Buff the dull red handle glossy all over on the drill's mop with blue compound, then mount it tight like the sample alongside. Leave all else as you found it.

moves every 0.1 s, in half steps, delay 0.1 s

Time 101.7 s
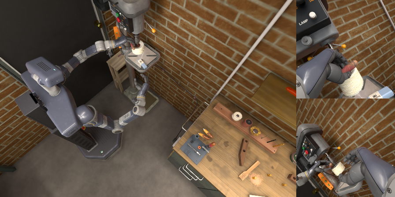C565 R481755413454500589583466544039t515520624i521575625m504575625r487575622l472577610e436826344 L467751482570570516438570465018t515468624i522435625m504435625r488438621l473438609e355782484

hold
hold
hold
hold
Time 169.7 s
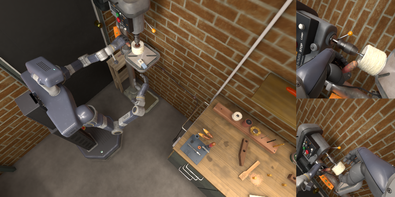C565 R480755412454500589583466544040t515519624i521574625m504575625r487575622l472577609e435826342 L455752493534559573431568477017t515470624i521438626m504438626r487439621l472444609e364787477

hold
hold
hold
hold
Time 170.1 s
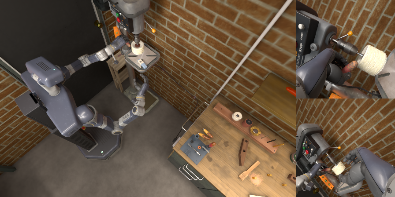C565 R480755412454500589583466544040t515519624i521574625m504575625r487575622l472577609e435826342 L455752493534559573431568477017t515470624i521438626m504438626r487439621l472444609e364788477

hold
hold
hold
hold
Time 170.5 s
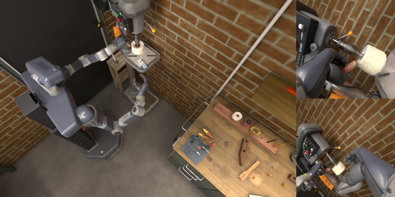C565 R480755412454500589583466544040t515519624i521574625m504575625r487575622l472577609e435826342 L455752493534559573431568477017t515470624i521438626m504438626r487439621l472444609e364788477

hold
hold
hold
hold
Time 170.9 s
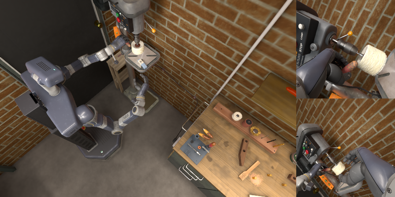C565 R480755412454500589583466544040t515519624i521574625m504575625r487575622l472577609e435826342 L455752493534559573431568477017t515470624i521438626m504438626r487439621l472444609e364788477

Lm500513494r500502499
hold
hold
hold
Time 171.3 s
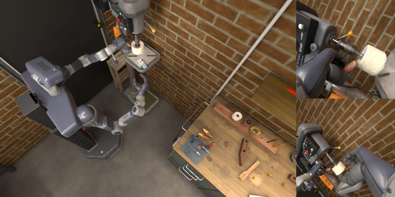C565 R480755412454500589583466544040t515519624i521574625m504575625r487575622l472577609e435826342 L455752493534559573431568477017t516470624i521438626m504438626r487439621l472444609e364788477

hold
hold
hold
hold
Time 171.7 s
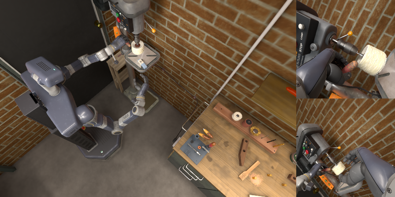C565 R480755412454500589583466544040t515519624i521574625m504575625r487575622l472577609e435826342 L455752493534559573431568477017t516470624i521438626m504438626r487440621l472444609e364788477

hold
hold
hold
hold
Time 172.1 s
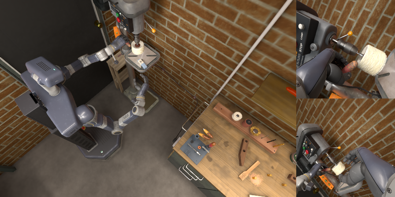C565 R480755412454500589583466544040t515519624i521574625m504575625r487575622l472577609e435826342 L455752493534559573431568477017t516470624i521438626m504438626r487440621l472444609e364788477

hold
hold
hold
hold
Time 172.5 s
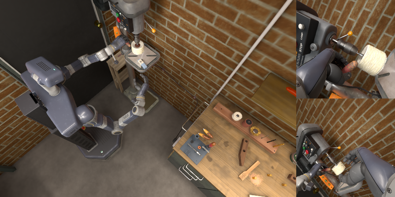C565 R480755412454500589583466544040t515519624i521574625m504575625r487575622l472577609e435826342 L455752493534559573431568477017t516470624i521438626m504438626r487440621l472444609e364788477

hold
hold
hold
Lt503467486r500501500
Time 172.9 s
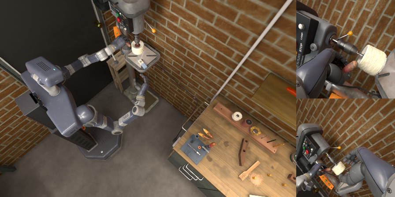C565 R480755412454500589583466544040t515519624i521574625m504575625r487575622l472577609e435826342 L455752493534559573431568477017t516470624i521438626m504438626r487440621l472444609e364788477

hold
hold
hold
hold
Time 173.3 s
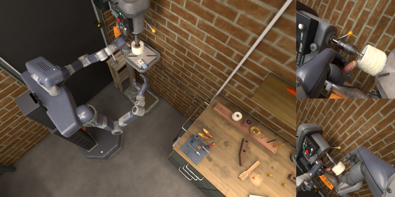C565 R480755412454500589583466544040t515519624i521574625m504575625r487575622l472577609e435826342 L455752493534559573431568477017t515470624i521438626m504438626r487439621l472444609e364788477

hold
hold
hold
hold
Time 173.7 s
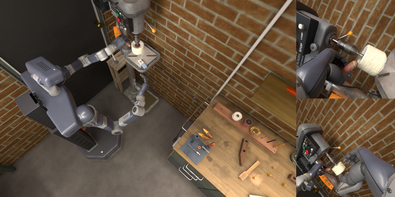C565 R480755412454500589583466544040t515519624i521574625m504575625r487575622l472577609e435826342 L455752493534559573431568477017t515470624i521438626m504438626r487439621l472444609e364788477

hold
hold
hold
hold
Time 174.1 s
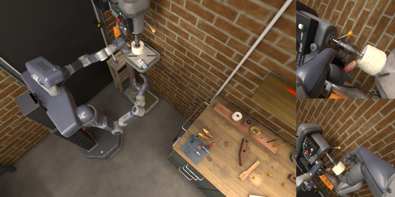C565 R480755412454500589583466544040t515519624i521574625m504575625r487575622l472577609e435826342 L455752493534559573431568477017t515470624i521438626m504438626r487439621l472444609e364788477

hold
hold
hold
hold
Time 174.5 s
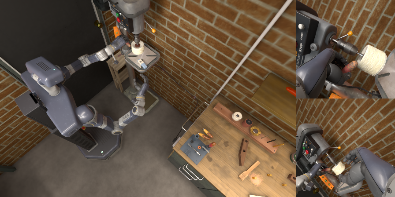C565 R480755412454500589583466544040t515519624i521574625m504575625r487575622l472577609e435826342 L455752493534559573431568477017t515470624i521438626m504438626r487439621l472444609e364788477

hold
hold
Lt502467486m501514493
hold
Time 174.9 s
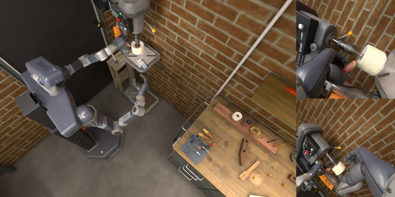C565 R480755412454500589583466544040t515519624i521574625m504575625r487575622l472577609e435826342 L455752493534559573431568477017t515470624i521438626m504438626r487439621l472444609e364788477

hold
hold
hold
hold
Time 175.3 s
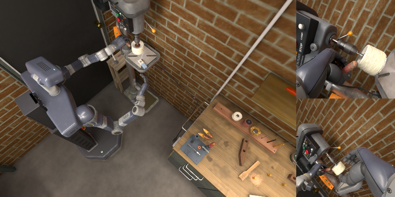C565 R480755412454500589583466544040t515519624i521574625m504575625r487575622l472577609e435826342 L455752493534559573431568477017t515470624i521438626m504439626r487439621l472444609e364788477

hold
hold
hold
hold
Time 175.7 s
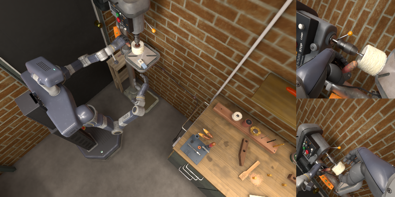C565 R480755412454500589583466544040t515519624i521574625m504575625r487575622l472577609e435826342 L455752493534559573431568477017t515470624i521438626m504439626r487439621l472444609e364788477

hold
hold
hold
hold
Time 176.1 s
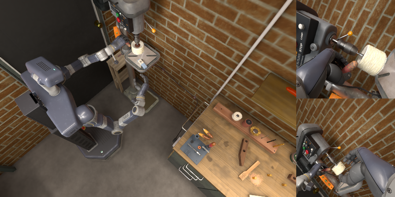C565 R480755412454500589583466544040t515519624i521574625m504575625r487575622l472577609e435826342 L455752493534559573431568477017t515470624i521438626m504439626r487439621l472444609e364788477

hold
hold
hold
L503504500503496502500
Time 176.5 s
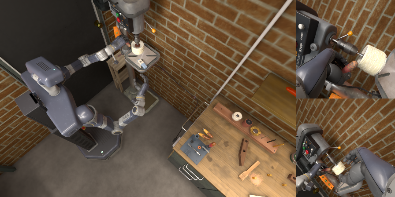C565 R480755412454500589583466544040t515519624i521574625m504575625r487575622l472577609e435826342 L455752493534559573431568477017t515470624i521438626m504439626r487439621l472444609e364788477

L507508500509494504500
L508508499509494504500
L506508499507494505500
L501504498505496503500
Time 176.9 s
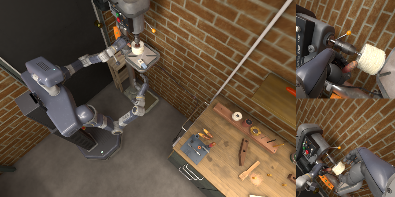C565 R480755412454500589583466544040t515519624i521574625m504575625r487575622l472577609e435826342 L457754494530556577430568478017t515470624i521438626m504439626r487439621l472444609e365787477

hold
L498500499
hold
hold
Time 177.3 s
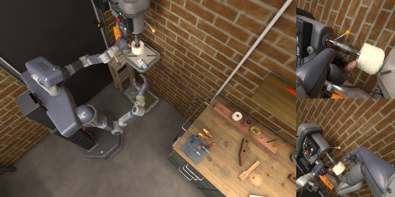C565 R480755412454500589583466544040t515519624i521574625m504575625r487575622l472577609e435826342 L457754494528555579429567478017t515470624i521438626m504438626r487439621l472444609e366787476

hold
hold
hold
L500502500
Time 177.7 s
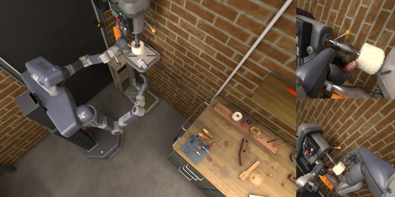C565 R480755412454500589583466544040t515519624i521574625m504575625r487575622l472577609e435826342 L457754494528555579429567478017t515470624i521438626m504438626r487439621l472444609e366787476

L503504500
L503504500
hold
hold
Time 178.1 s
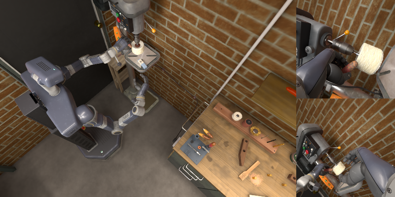C565 R480755412454500589583466544040t515519624i521574625m504575625r487575622l472577609e435826342 L458755494528555579429567478017t515470624i521438626m504438626r487439621l472444609e366788476

L496496499
hold
hold
hold
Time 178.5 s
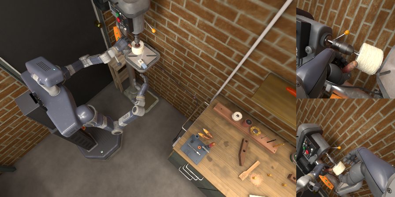C565 R480755412454500589583466544040t515519624i521574625m504575625r487575622l472577609e435826342 L458755494528555579429567478017t515470624i521438626m504438626r487439621l472444609e366788476

hold
hold
hold
hold
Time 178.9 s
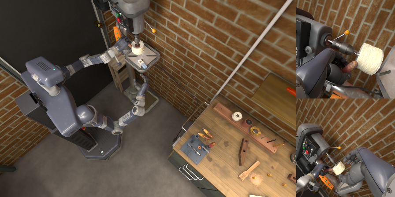C565 R480755412454500589583466544040t515519624i521574625m504575625r487575622l472577609e435826342 L458755494528555579429567478017t515470624i521438626m504438626r487439621l472444609e366787476

hold
L500500500
L500502500
hold
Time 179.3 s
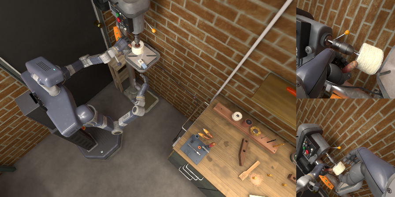C565 R480755412454500589583466544040t515519624i521574625m504575625r487575622l472577609e435826342 L458755494528555579429567478017t515470624i521438626m504438626r487439621l472444609e366787476

hold
hold
hold
hold
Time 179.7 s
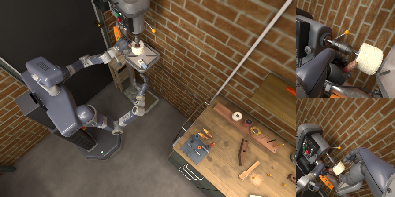C565 R480755412454500589583466544040t515519624i521574625m504575625r487575622l472577609e435826342 L458756494528555579429567478017t515470624i521438626m504438626r487439621l472444609e366788476

hold
hold
hold
hold
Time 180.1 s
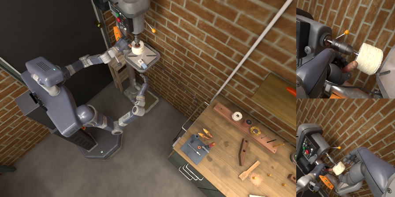C565 R480755412454500589583466544040t515519624i521574625m504575625r487575622l472577609e435826342 L458756494528555579429567478017t515470624i521438626m504438626r487439621l472444609e366788476

L498498499496498502500
L498496499494496505500
L500496500493494507500e514478500
L499496502489494509500
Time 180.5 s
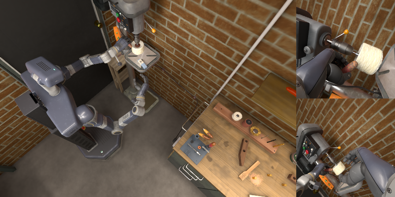C565 R480755412454500589583466544040t515519624i521574625m504575625r487575622l472577609e435826342 L458755494526558578428565476017t515470624i521438626m504438626r487439621l472444609e367786476

L497496500489494509500
L498498499493496507500
L497498500500500500500
L497500498507504493500
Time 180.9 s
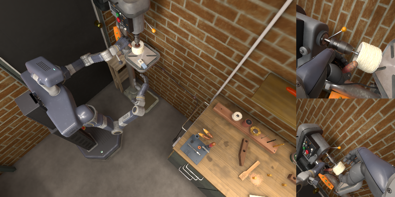C565 R480755412454500589583466544040t515519624i521574625m504575625r487575622l472577609e435826342 L458755494519564574426559468017t514471624i521439626m504438626r487439621l472444609e371782476

L498502496514508488500t506465486i499516494m501513494r500503499
L497502498515510486500
L497500498515510486500
L494500498515508486500
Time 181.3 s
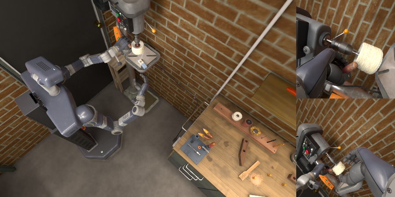C565 R480755413454500589583466544040t515519624i521574625m504575625r487575622l472577609e435826342 L458755494527557578429566477017t514471624i522440626m505439625r487438621l472444609e366787476

L494500498514508488500i498518493m500512495
L494498498509508491500
L491492499496504499500
L490486498483500507500
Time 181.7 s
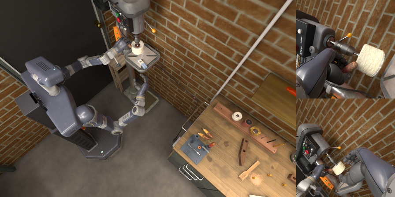C565 R480755412454500589583466544040t515519624i521574625m504575625r487575622l472577609e435826342 L458755494536546581433574488017t514471624i521439626m504439626r487438621l472444609e360792477

L492486497481498509500
L492490497487498508500
hold
L496496499
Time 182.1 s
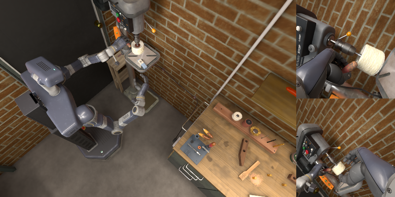C565 R481755412454500589583466544040t515519624i521574625m504575625r487575622l472577609e435826342 L456753493533557575430568479017t515470624i520439626m504439626r487439621l472444609e363788477

hold
hold
hold
hold
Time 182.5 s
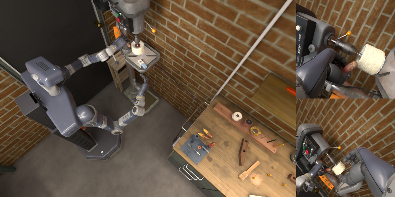C565 R480755412454500589583466544040t515519624i521574625m504575625r487575622l472577609e435826342 L456753493533558575429568479017t515470624i520439626m504439626r487439621l472444609e364787477

hold
hold
hold
hold
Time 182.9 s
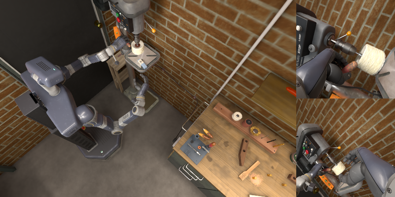C565 R480755412454500589583466544040t515519624i521574625m504575625r487575622l472577609e435826342 L456753493533558575429568479017t515470624i520439626m504439626r487439621l472444609e364787477

hold
hold
hold
hold
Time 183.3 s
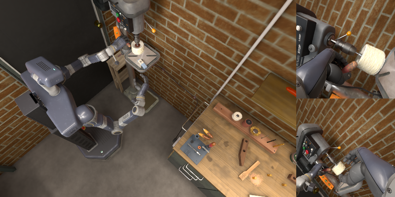C565 R480755412454500589583466544040t515519624i521574625m504575625r487575622l472577609e435826342 L456753493533558575429568479017t515470624i520439626m504439626r487439621l472444609e364787477

hold
hold
hold
hold
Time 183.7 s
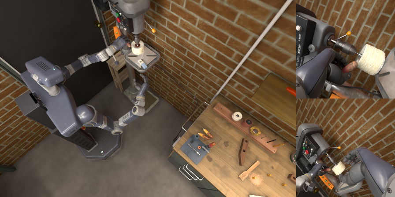C565 R480755412454500589583466544040t515519624i521574625m504575625r487575622l472577609e435826342 L456753493533558575429568479017t515470624i520439626m504439626r487439621l472444609e364787477

hold
hold
hold
hold
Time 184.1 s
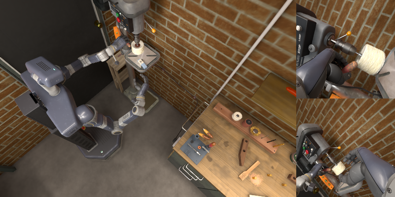C565 R480755412454500589583466544040t515519624i521574625m504575625r487575622l472577609e435826342 L456753493533558575429568479017t515470624i520439626m504439626r487439621l472444609e364787477

hold
hold
hold
hold
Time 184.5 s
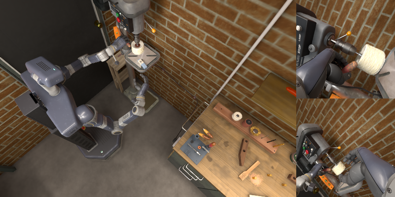C565 R480755412454500589583466544040t515519624i521574625m504575625r487575622l472577609e435826342 L456753493533558575429568479017t515470624i520439626m504439626r487439621l472444609e364787477

hold
hold
hold
hold
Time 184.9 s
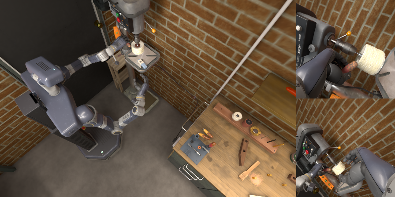C565 R480755412454500589583466544040t515519624i521574625m504575625r487575622l472577609e435826342 L456753493533558575429568479017t515470624i520439626m504439626r487439621l472444609e364787477

hold
hold
hold
hold
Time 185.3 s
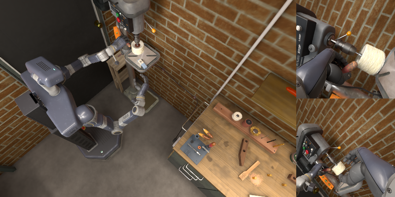C565 R480755412454500589583466544040t515519624i521574625m504575625r487575622l472577609e435826342 L456753493533558575429568479017t515470624i520439626m504439626r487439621l472444609e364787477

hold
hold
hold
hold
